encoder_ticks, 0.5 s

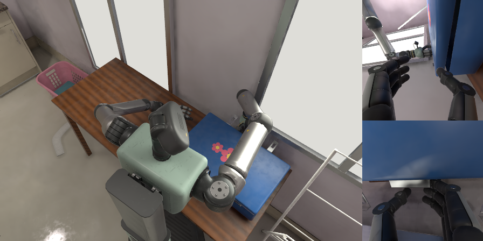R joints 98 3 -130 56 -68 21 64, 656 -141 129, 2 -18 -98, 16 97 -18, 26, tips 0 -34 145, 23 9 146, 0 9 147, -23 4 144. L joints 28 56 -55 81 -16 62 26, 533 193 173, 21 -97 9, 28 -3 -96, 58, tips 0 39 145, 23 -36 146, 0 -36 146, -23 -36 146. Torso joints 779. Base. Camera -304 -334 1452, 49 34 -80, 57 -82 0
3162,2078,566,2691,1274,2288,2778,26,0,-34,145,23,9,146,0,9,147,-23,4,144,2361,2688,1420,2967,1866,2757,2339,58,0,39,145,23,-36,146,0,-36,146,-23,-36,146,779,0,0,2048

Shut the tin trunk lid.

3143,2057,549,2638,1269,2322,2751,26,0,-34,144,23,-3,144,0,9,147,-23,5,145,2360,2688,1420,2968,1866,2756,2339,58,0,39,145,23,-37,147,0,-37,146,-23,-37,146,779,0,0,2048
